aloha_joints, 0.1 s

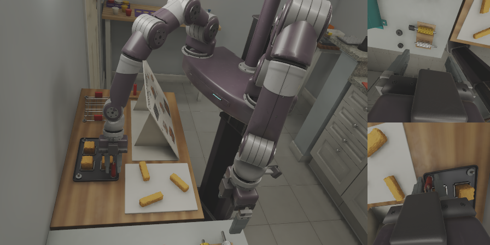R joints -17 58 38 59 48 18 -94, 498 2 53, 12 28 -95, 92 -40 0, 29. L joints 37 21 34 99 0 26 -61, 344 405 226, -1 0 -100, -40 -92 1, 94. Torso joints 897. Base. Camera 753 642 822, -51 -61 -61, -83 54 15
[0.649, 0.371, 0.596, 1.730, -0.004, 0.451, -1.060, 1.00, -0.303, 1.018, 0.671, 1.037, 0.836, 0.314, -1.643, 0.31, 0.897, 0.000, 0.000, 0.000]

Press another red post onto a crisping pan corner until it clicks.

[0.650, 0.370, 0.597, 1.731, -0.004, 0.449, -1.061, 1.00, -0.301, 0.942, 0.680, 1.096, 0.819, 0.319, -1.628, 0.31, 0.897, 0.000, 0.000, 0.000]
